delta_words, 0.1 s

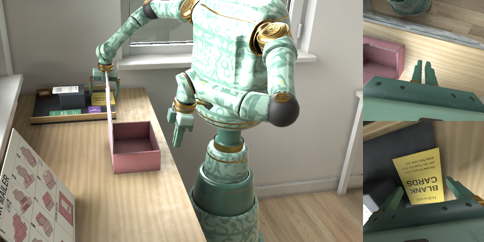R -343 798 1859, -9 100 -3, 97 10 23, 110. L 9 667 1181, -15 99 4, 21 7 -98, 9. Base. Camera 839, 2 45 89, 100 -4 0

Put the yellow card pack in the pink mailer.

R down 13 near 1 tipaway 0 open 1 L right 0 open 1 B500500500
